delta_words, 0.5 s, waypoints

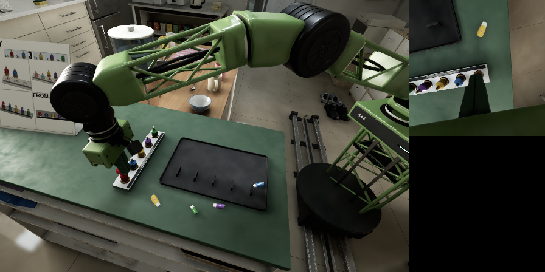R -190 439 309, 10 99 -3, -21 0 -98, 0. Base. Camera 497, 3 69 72, 100 -4 0

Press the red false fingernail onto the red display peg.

R left 11 down 13 away 3 tipaway 2 tipleft 6 B500501500
